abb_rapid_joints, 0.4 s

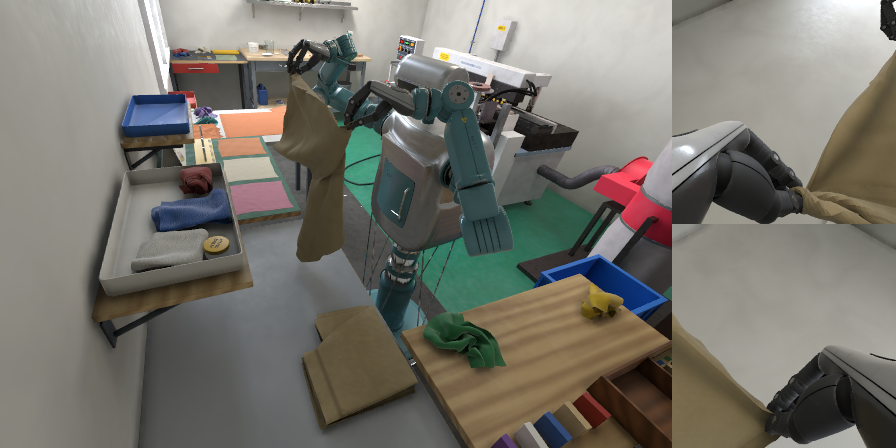R joints 107 57 -41 126 63 -80 47, 445 -206 643, 73 18 -66, 62 23 75, 0, tips 14 38 125, 22 50 125, 5 51 126. L joints 97 55 -30 129 69 -79 39, 428 188 624, 68 -26 -68, -59 36 -73, 0, tips 14 -35 125, 22 -49 125, 5 -49 127. Torso joints 348. Base. Camera 748 833 860, -35 -73 -59, -92 38 7
T_ROB_R: MoveAbsJ [107.1,57.4,-40.8,126.4,63.1,-80.0,46.6], vmax, fine, tool0;
T_ROB_R: g_MoveTo 0.0;
T_ROB_R: Set_thumb [14.1,37.6,125.3];
T_ROB_R: Set_index [21.6,49.7,125.5];
T_ROB_R: Set_middle [5.1,51.4,125.9];
T_ROB_L: MoveAbsJ [97.2,55.3,-29.7,128.7,68.9,-79.2,39.2], vmax, fine, tool0;
T_ROB_L: g_MoveTo 0.0;
T_ROB_L: Set_thumb [13.8,-34.9,125.3];
T_ROB_L: Set_index [22.1,-48.8,125.2];
T_ROB_L: Set_middle [4.6,-48.9,127.0];
Set_torso [348.4];
Set_base [0.0,0.0,0.0];

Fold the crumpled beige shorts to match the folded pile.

T_ROB_R: MoveAbsJ [108.7,55.9,-40.0,124.2,64.0,-79.7,45.0], vmax, fine, tool0;
T_ROB_R: Set_thumb [19.1,73.8,107.5];
T_ROB_R: Set_index [18.2,26.6,113.4];
T_ROB_R: Set_middle [5.0,39.7,119.3];
T_ROB_L: MoveAbsJ [93.4,56.9,-27.9,126.9,74.6,-74.9,32.3], vmax, fine, tool0;
T_ROB_L: Set_thumb [19.2,-71.0,108.5];
T_ROB_L: Set_index [17.7,-26.5,114.1];
T_ROB_L: Set_middle [5.2,-35.3,119.1];
Set_base [0.1,0.0,0.0];
